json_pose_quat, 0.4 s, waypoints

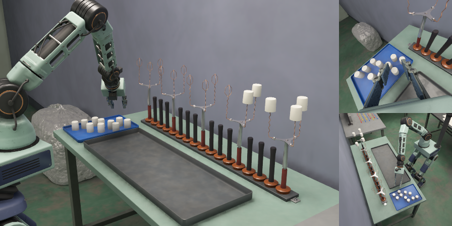R 642 226 144, 52 47 -71, 67 -74 0, 43. Base. Camera -505 -1156 696, 70 64 -32, 67 -74 -2
{"arm": {"position": [0.642, 0.226, 0.144], "rotation": [0.138, -0.864, -0.331, -0.352], "gripper": 0.043}, "base": [0.000, 0.000, 0.000]}

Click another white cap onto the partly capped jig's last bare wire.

{"arm": {"position": [0.641, 0.251, 0.101], "rotation": [0.150, -0.852, -0.357, -0.353]}}
